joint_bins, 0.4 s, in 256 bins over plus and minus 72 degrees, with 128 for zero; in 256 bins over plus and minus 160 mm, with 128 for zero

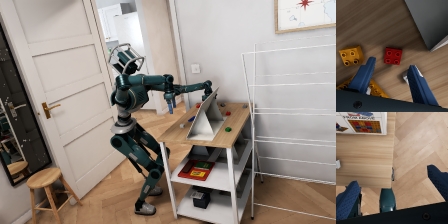R joints -36 132 43 111 -60 78 -135, 409 -255 997, 0 0 -100, 0 -100 0, 110. L joints 66 14 -43 47 -135 100 139, 620 214 813, 0 1 -100, -86 -51 0, 52. Torso joints 317. Base. Camera 784 -1794 1531, -24 91 -33, 97 20 -17

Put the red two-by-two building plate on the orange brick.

128 128 128 128 128 128 128 255 127 128 129 128 127 127 133 121 128 128 128 128
